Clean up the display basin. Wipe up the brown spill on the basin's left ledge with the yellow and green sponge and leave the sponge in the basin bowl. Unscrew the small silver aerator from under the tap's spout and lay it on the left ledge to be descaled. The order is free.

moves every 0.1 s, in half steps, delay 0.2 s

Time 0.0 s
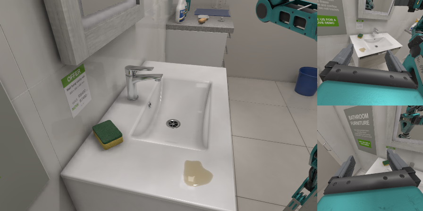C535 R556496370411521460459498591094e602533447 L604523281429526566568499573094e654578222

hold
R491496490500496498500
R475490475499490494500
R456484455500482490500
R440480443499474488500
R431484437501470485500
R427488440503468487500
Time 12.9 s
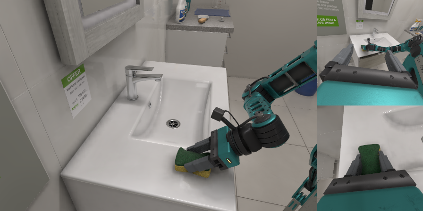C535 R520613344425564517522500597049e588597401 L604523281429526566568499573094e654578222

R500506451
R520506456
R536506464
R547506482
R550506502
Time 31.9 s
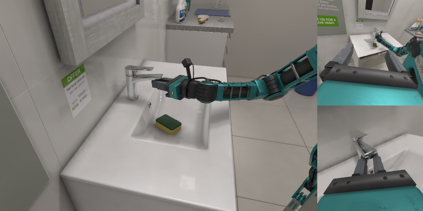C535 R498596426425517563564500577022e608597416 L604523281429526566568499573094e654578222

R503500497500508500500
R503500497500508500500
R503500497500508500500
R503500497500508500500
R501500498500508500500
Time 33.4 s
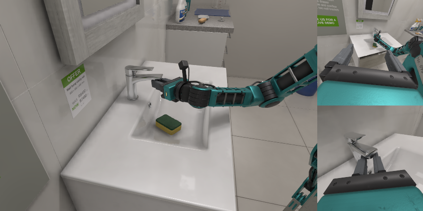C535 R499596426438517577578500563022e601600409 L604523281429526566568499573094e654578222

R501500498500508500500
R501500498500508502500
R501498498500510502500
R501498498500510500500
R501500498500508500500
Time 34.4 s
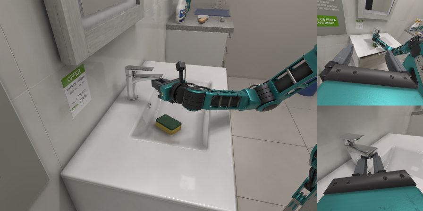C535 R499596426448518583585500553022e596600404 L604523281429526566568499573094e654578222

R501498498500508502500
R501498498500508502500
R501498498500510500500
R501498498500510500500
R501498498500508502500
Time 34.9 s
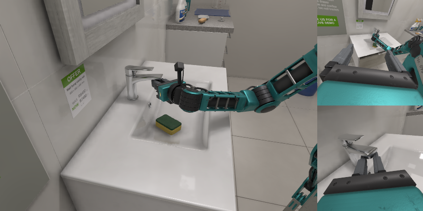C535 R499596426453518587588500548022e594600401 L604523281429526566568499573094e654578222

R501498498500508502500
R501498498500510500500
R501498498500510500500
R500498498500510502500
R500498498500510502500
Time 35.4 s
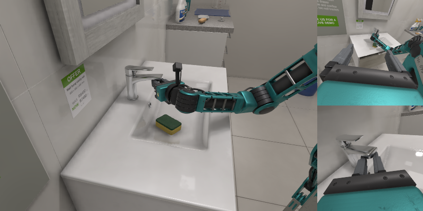C535 R499596426459518589591500542022e591600399 L604523281429526566568499573094e654578222

hold
R500500498502506500500
hold
hold
R500500498500502500510
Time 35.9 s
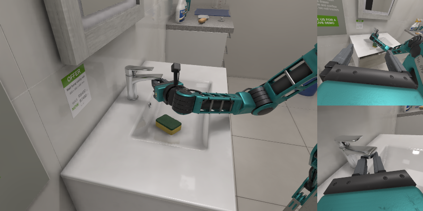C535 R499596426463517591593500537022e589599397 L604523281429526566568499573094e654578222

R500500498500502500509
hold
hold
R498498500500498500500
R500498500500490502500
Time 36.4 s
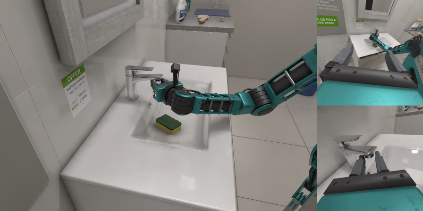C535 R499596426465518592593500536030e588599396 L604523281429526566568499573094e654578222

R498498499502480501500
R498498499502472500500
R498498499500466500500
R498498499500462502500
R498500499502462501500
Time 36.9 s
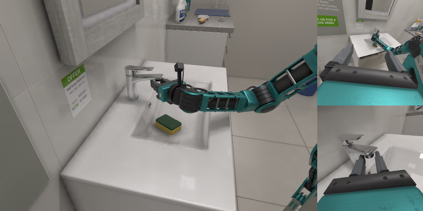C535 R499596426450517585586500551031e594600401 L604523281429526566568499573094e654578222

R498502499502462501500
R498500499500462502500e552484551
R497500497500462500500
R497500497500462500500
R499502496500462500500
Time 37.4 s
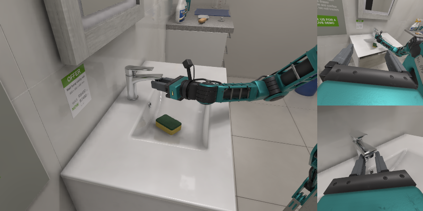C535 R498596425422516561562500578031e608598416 L604523281429526566568499573094e654578222

R499500496500462500500
R497500497500462500500
R497500497500462500500
R500500498500462500500
R500500498500462500500
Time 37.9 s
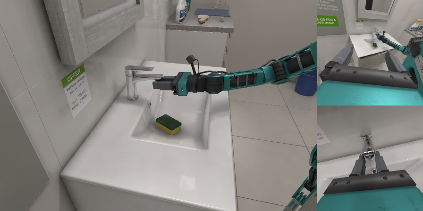C535 R498596424406516529530500595031e619588430 L604523281429526566568499573094e654578222

R499500496500462500500
R501500496500462500500
R501500496500462500500
R501500496500460500500
R501500496500462500500
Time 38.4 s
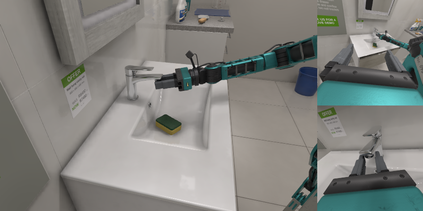C535 R498596423401516494494500600031e624576439 L604523281429526566568499573094e654578222

R501498496500462500500
R500500494500462498500
R501500496501462498500
R501500496502462500500
R501500496500462500500
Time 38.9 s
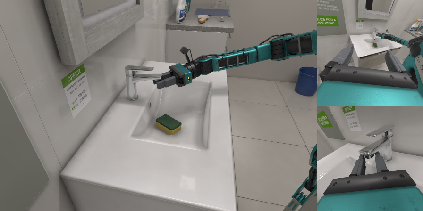C535 R498596422410517459458500591031e620569443 L604523281429526566568499573094e654578222

R500498494500468500500
R501498496500476500500e463484501
hold
R497498497500496500500
hold
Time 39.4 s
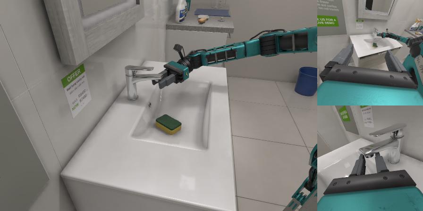C535 R499596422426517436435500576031e609565444 L604523281429526566568499573094e654578222

R497498497500500502469
hold
hold
hold
R500498498500500500500
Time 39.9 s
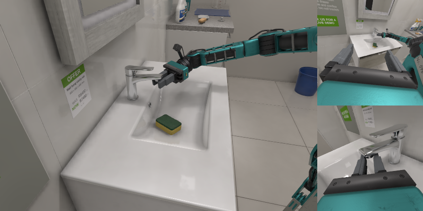C535 R499596422426517435434500575022e608564444 L604523281429526566568499573094e653578222

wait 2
R500500498500502500500
R498500499500504500500
R498498499500506500500
R498498499500508500500
R498498499500508500500
R498498499500508500500
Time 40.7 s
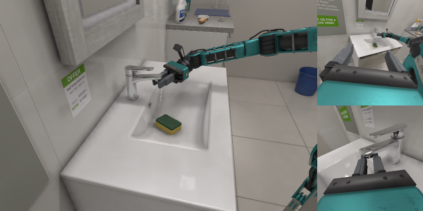C535 R499596422425518436435500576021e609564444 L604523281429526566568499573094e653578222

R498498499500508502500
R498500500500508502500
hold
R500498500500508500500
R500500500500508500500
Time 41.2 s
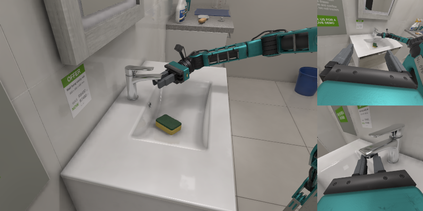C535 R498596422422517440439500580021e611565444 L604523281429526566568499573094e653578222

R500500500500508502500
R500500500500508502500
R500500500500508500500
R500500500500506500500
R500500500500506500500
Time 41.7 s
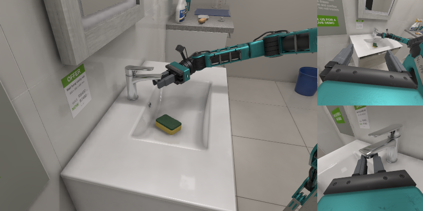C535 R498596422418517445444500583021e613566444 L604523281429526566568499573094e653578222

R500500500502508500500
R500500500502508500500
R500500500500506500500
R500498500500506502500
R500498500500508502500
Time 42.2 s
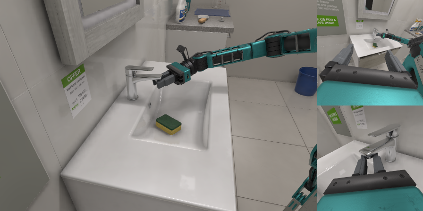C535 R498596422416518449449500586021e615566444 L604523281429526566568499573094e653578222

R500498500500508500500
R500500500500506500500
R500500500500506500500
R500500500500506500500
R500500500500506502500
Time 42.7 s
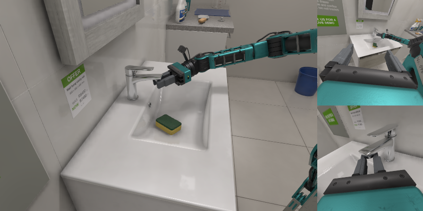C535 R498596422413518454453500588021e617567444 L604523281429526566568499573094e653578222

R500498500500508502500
R500500500500508500500
R500500500500506500500
R500500500500508500500
R500500500500508500500
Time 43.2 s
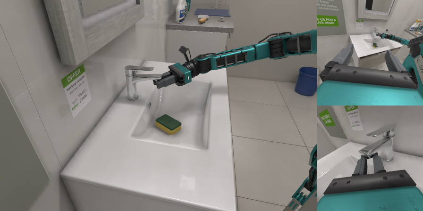C535 R498596422411517458458500591022e618568444 L604523281429526566568499573094e653578222

R500500500500508500500
hold
R502498500500506500500
R502500500500508500500
R502500500500508500500
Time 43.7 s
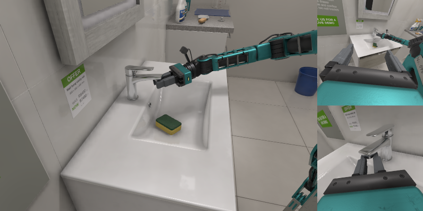C535 R498596423409517463462500593022e619568444 L604523281429526566568499573094e653578222

R502500500500508500500
R502500500500508500500
R502498500500508500500
hold
hold
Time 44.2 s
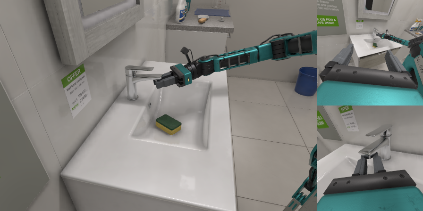C535 R498596423407517468467500595022e620569443 L604523281429526566568499573094e653578222

R502498500500506502500
R502498500500506502500
R502498500500506500500
R502498501500508500500
R502498501500508500500
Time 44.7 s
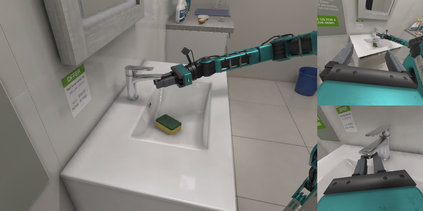C535 R498596423406517471471500596022e621569443 L604523281429526566568499573094e653578222

R502498500500508500500
R502498500500508502500
R502498500500508502500
R502498501500508500500
R502498501500508500500
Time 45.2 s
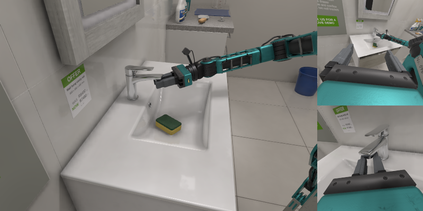C535 R498596423404517476476500597022e622570443 L604523281429526566568499573094e653578222

R502498501500508500500
R502498501500508500500
R502498501500510500500
R502498501500510502500
R502498500500508502500
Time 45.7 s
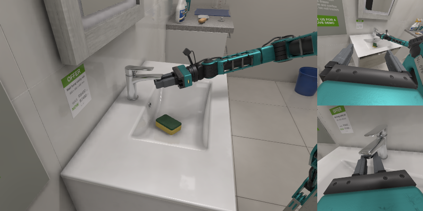C535 R498596423403518481481500598022e622570443 L604523281429526566568499573094e653578222

R502498500500508500500
R502498500500508500500
R502498500500508500500
R502498500500508500500
R502498500500508502500
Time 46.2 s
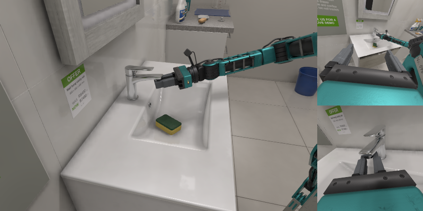C535 R498596423402518487486500599022e623572442 L604523281429526566568499573094e653578222

R502498500500508502500
R502498500500508500500
R502498500500508500500
R502498500500508500500
R502498500500508500500
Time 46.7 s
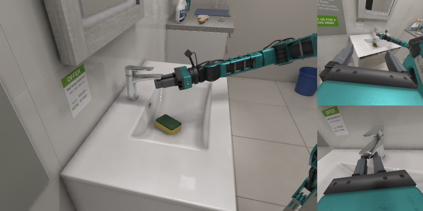C535 R498596423402518492492500600022e623573441 L604523281429526566568499573094e653578222

R502498500500508500500
R502498500500508500500
R502498500500508502500
R502498500500508502500
R502498500500508500500
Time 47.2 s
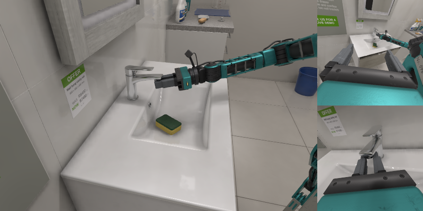C535 R498596424402518497497500600022e623573441 L604523281429526566568499573094e653578222

R502498500500508500500
R502498500500508500500
R502498500500510500500
hold
R502498500500508502500
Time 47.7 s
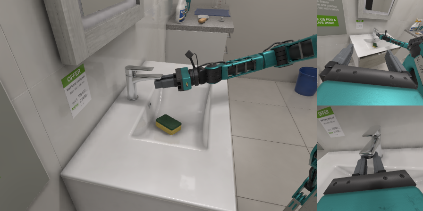C535 R498596424402518502502500600022e622575440 L604523281429526566568499573094e653578222

R502498500500508502500
R502498500500508500500
R502498500500508500500e500514490
R502498500502508501500e501516489
R502498500500508502500
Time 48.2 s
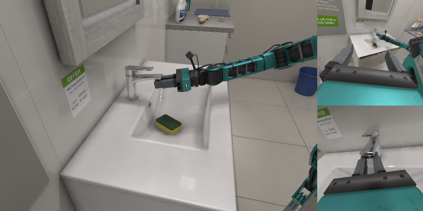C535 R498596424402518507507500600021e622576439 L604523281429526566568499573094e653578222

R502498500500508500500
R500498500502508500500
R500498500502508500500
R502498500500506502500
R500498500500506502500
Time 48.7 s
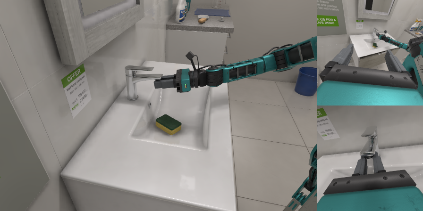C535 R498596424402518513513500599022e622579438 L604523281429526566568499573094e654578222

R502498500500508500500
R502498500500508500500
R500498500500508500500
hold
R500498500500506502500
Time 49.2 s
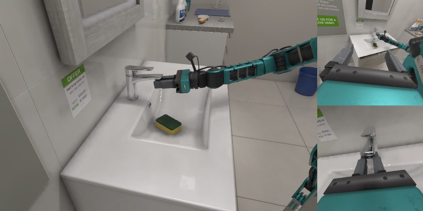C535 R498596424403518518519500598022e621580437 L604523281429526566568499573094e654578222

R500498500500508502500
R500498500500508500500
R502498500500506500500
R502498500500506500500
R502498500500508500500
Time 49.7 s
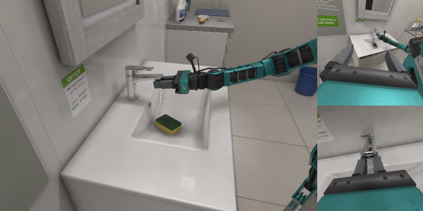C535 R498596424404517524524500597022e620582435 L604523281429526566568499573094e654578222

R500498500500508500500
R500498500500506500500
R500498500500506500500
R500498500500508502500
R500498500500508502500
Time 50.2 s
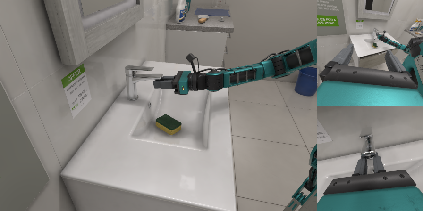C535 R498596424406518528529500596021e619583434 L604523281429526566568499573094e654578222

R500498500500506500500
R500498500500506500500
R500498500500506500500
R500498500500508500500
R502498500500508500500
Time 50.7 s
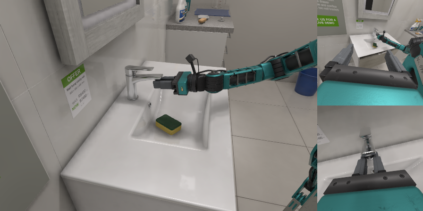C535 R498596425407517533534500594022e618585432 L604523281429526566568499573094e654578222

R502498500500506500500
R502498500500506500500
R502498500500508500500
R500498500500508502500
R500498500502508501500
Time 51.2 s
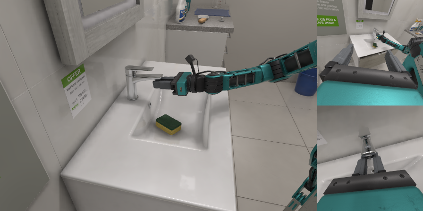C535 R498596425409518538538500592022e616587431 L604523281429526566568499573094e654578222

R502498500500508500500
R502498500500508500500
hold
hold
R500498500500504500500
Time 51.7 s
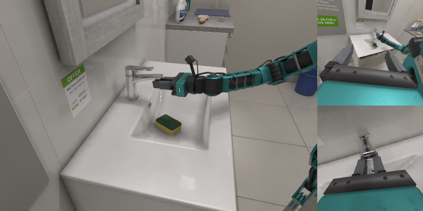C535 R498596425411518543544500590022e615588429 L604523281429526566568499573094e654578222

R502498500500506500500
R500498500500506500500
R500498500500508502500
R500498500500508502500
R502498500500508500500
